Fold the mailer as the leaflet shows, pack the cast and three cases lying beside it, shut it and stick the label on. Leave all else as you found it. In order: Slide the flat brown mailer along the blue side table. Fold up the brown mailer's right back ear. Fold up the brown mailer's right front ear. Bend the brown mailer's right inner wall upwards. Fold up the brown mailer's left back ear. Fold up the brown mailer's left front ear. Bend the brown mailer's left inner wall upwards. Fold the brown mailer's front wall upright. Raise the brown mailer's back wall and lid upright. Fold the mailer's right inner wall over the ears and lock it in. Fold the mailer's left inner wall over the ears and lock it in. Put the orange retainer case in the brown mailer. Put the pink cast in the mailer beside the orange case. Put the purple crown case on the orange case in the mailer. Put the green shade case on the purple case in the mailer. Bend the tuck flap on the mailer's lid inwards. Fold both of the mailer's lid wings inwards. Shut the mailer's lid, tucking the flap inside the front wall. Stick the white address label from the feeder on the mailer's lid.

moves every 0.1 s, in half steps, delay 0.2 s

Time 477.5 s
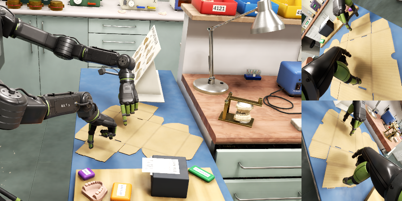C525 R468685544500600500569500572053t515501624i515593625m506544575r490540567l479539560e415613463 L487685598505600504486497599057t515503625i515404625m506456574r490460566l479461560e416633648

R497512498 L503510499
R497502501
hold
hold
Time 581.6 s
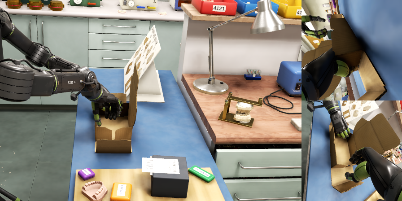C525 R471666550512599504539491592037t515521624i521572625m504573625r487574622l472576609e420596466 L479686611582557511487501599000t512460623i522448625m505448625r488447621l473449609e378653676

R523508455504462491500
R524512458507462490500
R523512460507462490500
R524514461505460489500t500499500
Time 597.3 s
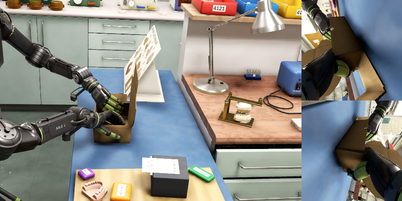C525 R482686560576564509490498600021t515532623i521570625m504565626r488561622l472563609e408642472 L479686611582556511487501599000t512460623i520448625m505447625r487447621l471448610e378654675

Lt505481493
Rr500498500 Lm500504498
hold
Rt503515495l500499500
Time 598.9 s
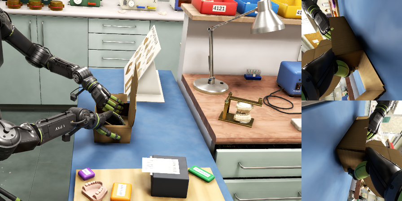C525 R482687559576565508492497600013t514535622i520563625m504561626r487559621l472559609e407642472 L479686611582557511486500599000t512461624i520448625m504447625r487447621l471448610e378654675

R503532499
R501538498498496499500t505523490i500488495
R501544498497496498500
R501546498497496498500
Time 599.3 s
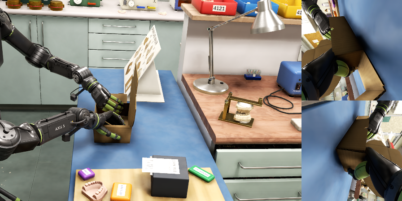C525 R482687559576565508492497600012t513535622i520562625m504560626r487558621l472559609e408642472 L479686611582557512486500599000t512461624i520448625m504447625r487447621l471448610e379654675

R501548498t506523491
R501548498496494495500
R501546498495494494500i500493498m500493497
R503544499495494494500r500498500
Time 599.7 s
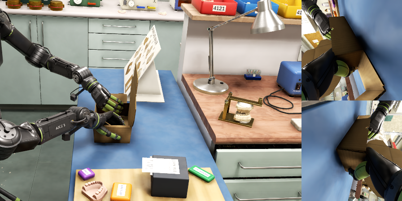C525 R482688559575566505493500600006t511535622i521557622m504556624r487557621l472559609e408643473 L479686611582557512486500599000t512461624i520448625m504447625r487447621l471448610e379654675

R503544499495494494500t507522491i500496499
R503542499496492492500
R502542501493494493500
R502542501493494493500
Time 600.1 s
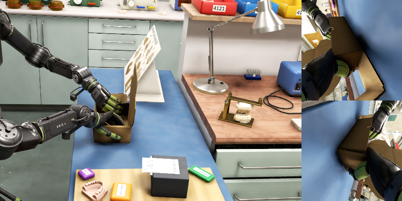C525 R482688559575566503493504600005t511536622i521555622m504555624r487555621l472559609e409643474 L478686611582557512486500599000t512461624i520448625m504447625r487447621l471448610e379654675

R502540501495494494500
R502540501495496494500
R502542501493496493500
R502542501493496493500
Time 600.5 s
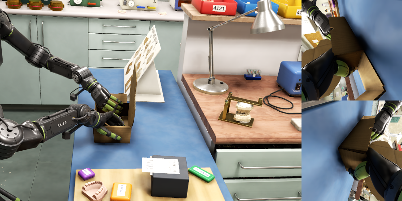C525 R482689559575566501492508599005t511536622i521556622m504555624r487555621l472559609e410643474 L478686611581557512486500599000t512461624i520448625m504447625r487447621l471448610e379654675

R502542501493496493500
hold
R502542501
R502542501497498493500r500501500
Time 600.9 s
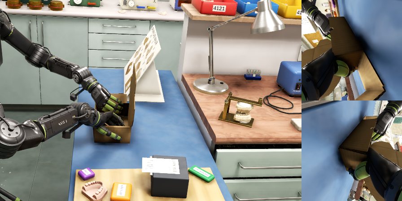C525 R482689559575566499491512599005t511536622i521556623m504555624r487555621l472559609e410642475 L478686611581557512486500599000t512461624i520448625m504447625r487447621l471448610e379654675

hold
Rt507521492
R502532501t507519493i500497499m500497498r500499500
R504522501t506517494i500498499
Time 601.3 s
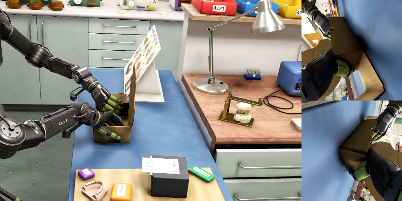C525 R482689559575566499491512599005t511536622i521556623m504555624r487556621l472559609e410642475 L478686611581557512486500599000t512461624i520448625m504447625r487447621l471448610e379654675

R506514502t506515495i500499500m500497499
R506510502m501497499r500501500
R506510502t505513496i499499500
R505510503t504515496i499495499m500494499r500499500l500497500
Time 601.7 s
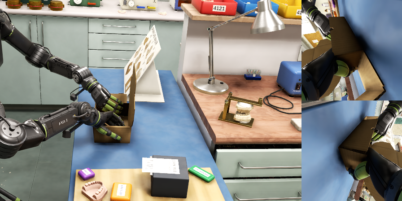C525 R482688559576565498491513599006t512536622i521558623m504556624r487555621l472559609e410642475 L478686611581557512486500599000t512461624i520448625m504447625r487447621l471448610e378654675

Rm500494498r500499500
Rm500493498
Rt504516495i500494498m500492497r500499500l500498500 Lt505483493i500509496r500501500l501502499
L497534512t502492497i500504498m500502499l501501500
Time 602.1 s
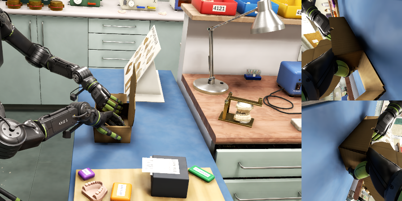C525 R482688559576564499491513599005t513536623i520557624m504555625r487555621l472556609e410642475 L478686611581557512486500599000t512461624i520448625m504447625r487447621l471448610e378654675

L498530511t500501500i500499500m500499500r500499500l500499500
R503514502m501493497r501498500 L499524509t500502500i500497500m500497500r500497500l500498500
R504516501 L497520508t500504500i500495500m500495500r500495500l500495500
R504516501 L498514506t501512500i500486500m500487500r500488500l500483500
L498508506t503517500i500485500m500486500r501490500l500481500
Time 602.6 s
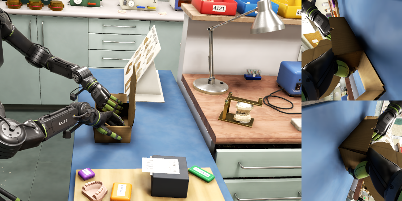C525 R482688559577564499491513599005t512536623i521557624m504555625r488554621l472555609e410642475 L478686611581557512486500599003t512464624i521446625m504446625r487445621l472447610e378654675

L497492505t503515500m500489501r500490500l501487499
L495470504t502506500r500493500l501494499
Rr500498499 L494452501t501498500m500498500
Ri500496499m500494498 L496444499
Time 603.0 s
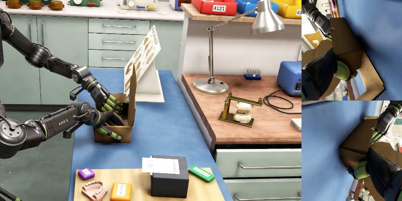C525 R483688559577564499490513599005t513536623i521556623m504555625r488554621l472555609e410642475 L477683612583555511486500599034t515480624i521431625m504431625r487432621l473428609e377654677

R501516498 L496448499499500502500
L495454504497500508500
L497462512494500515500
L498470518494500523500
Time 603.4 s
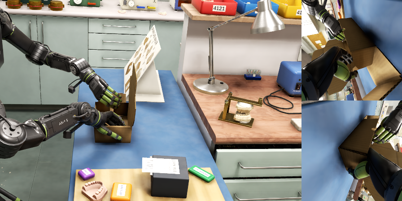C525 R483688559577564499491513599005t513535623i521556624m503554625r488553621l472555609e410643475 L476674612582555511487501599031t515477624i521430625m504430625r487430621l473427609e378650679

L497478522492502529500i500499500
L496482524492502533500
L496486527492502533500
L498488528491502535500
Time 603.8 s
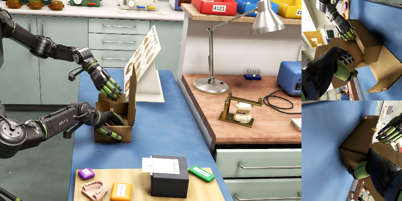C525 R483688559577564499491513599005t512535623i521556624m503554625r488553621l472555609e410642475 L475668616571570507487503599031t515477624i521430625m504430625r487430621l473427609e383642684

L497490532489502534500
L498492535489504534500
L498500545489506534500
L498506552487506533500
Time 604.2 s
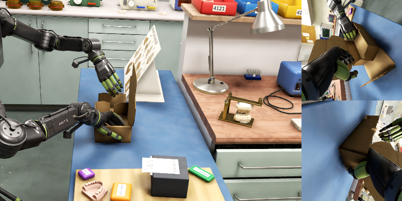C525 R483688559577564499491513599005t512535623i521556624m503554625r488553621l472555609e410642475 L473666623549587499488508599032t515477624i521430625m504430625r487430621l473427609e386636686

L497512561486506531500
L496516563484508530500
L498510545488506521500
L499504519
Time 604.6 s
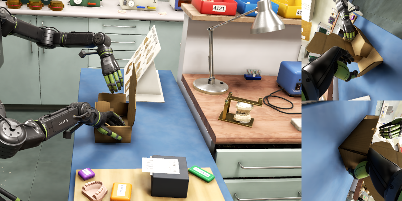C525 R483688559577564499491513599005t512535623i521556624m503554625r488553621l472555609e410642475 L471668633530595489490515598032t515477624i521429625m504430625r487430621l473427609e388634685

L500500500501500503500
hold
hold
L499514494
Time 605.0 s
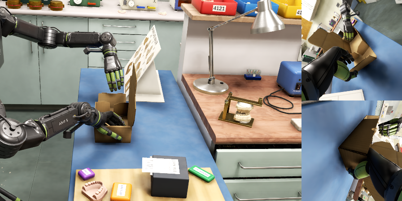C525 R483688559577564499491513599005t512535623i521556624m503554625r488553621l472555609e410642475 L471669637523596484491518598032t515477624i521429625m504430625r487430621l473427609e389634685

L499534487502500501500
L498546482
L498548482
L498534489502498501500
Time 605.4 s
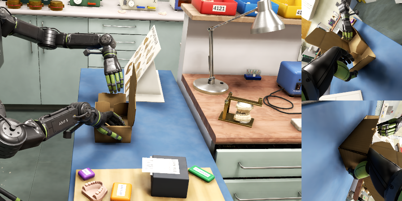C525 R483688559577564499491513599005t512535623i521556624m503554625r488553621l472555609e410642475 L471675635523596485491517598032t515477624i521429625m504430625r487430621l473427609e389636683

L501514496
L501500498500500500500
hold
Lt500498500i500501500m500502500r500502500l500502500
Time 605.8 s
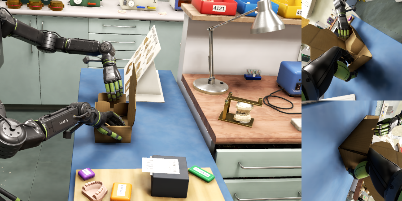C525 R483688559577564499491513599005t512535623i521556624m503554625r488553621l472555609e410642475 L470680634522596486490517598032t515477624i521429625m504430625r487430621l473427609e389638682

Lt500496500i500504500m500504500r500504500l500505500
Lm500504500r500504500
Lt500496500i500504500m500504500r500504500l500505500
Lt500497500i500504500m500504500r500504500l500505500
Lt500497500i500504500m500504500r500504500l500505500
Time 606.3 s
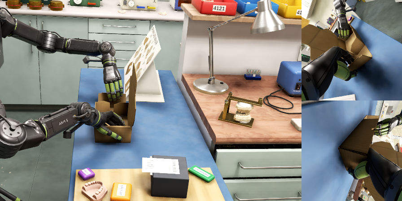C525 R483688559577564499491513599005t512535623i521556624m503554625r488553621l472555609e410642475 L470680634522596486490517598024t515473624i521433625m504434625r487434621l473432609e389638682

Lt500497500i500504500m500504500r500504500l500505500
Lt500497500i500504500m500504500r500504500l500505500
Lt500497500i500504500m500504500r500504500l500505500
Lt500496500i500504500m500504500r500504500l500505500
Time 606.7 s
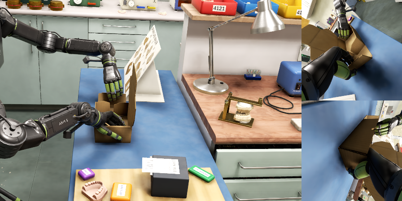C525 R483688559577564499491513599005t512535623i521556624m503554625r488553621l472555609e410642475 L470680634522596486490517598016t515470624i521438625m504439625r487438621l473438609e389638682

Li500504500m500504500r500504500l500505500
Lt500496500i500504500m500504500r500505500l500505500
Lt499496500i500504500m500505500r500505500
Lt499496500i500504500m500505500r500505500
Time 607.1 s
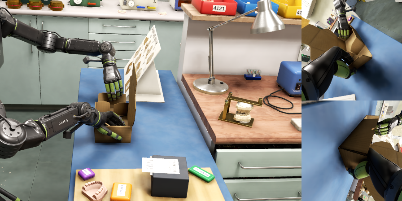C525 R483688559577564499491513599005t512535623i521556624m503554625r488553621l472555609e410642475 L470680634522596486490517598007t516466624i521443625m504444625r487443621l473444609e389638682

Lt500496500i500505500
Lt500499500i500501500m499500500r500504500l500503500
Lt501492498i500502499m500501499
Lt501486495i499505497m500503498l500502500
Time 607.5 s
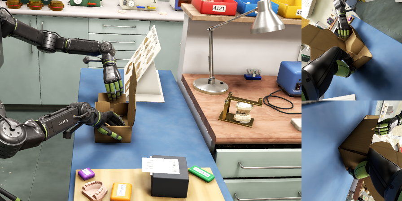C525 R483688559577564499491513599005t512535623i521556624m503554625r488553621l472555609e410642475 L470680634522596486490517598001t515463625i521447626m504448626r487448622l473447609e389638682

Lt502482493i499507497m500504498r501503499
Lt502484493m500504498r501504498
Lt502483494i500507498m500505498l500501500
hold
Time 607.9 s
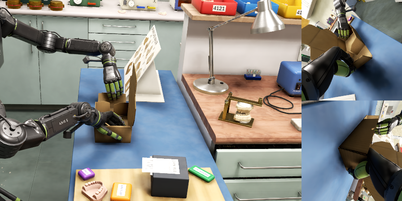C525 R483688559577564499491513599005t512535623i521556624m503554625r488553621l472555609e410642475 L470680634523596486490517598000t515461624i520448625m504448625r487449622l473449609e389638682

Li500507497m501505498
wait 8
L502480489509500501500
L503458475518500502500
L504446462525498503500
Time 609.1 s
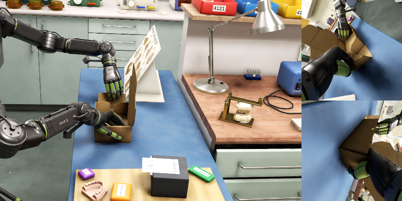C525 R483688560577564499490513599005t512535623i521556624m503554625r488553621l472555609e410642475 L470679633522597488490515598000t515461624i521448625m504448625r487449622l473450609e390638682

L506448453529498503500
R501516498 L507454444529500503500t501482493i499505498m500503498l501502499
L507462437529500503500i499504499
L508470432528500502500i500502499m500502499
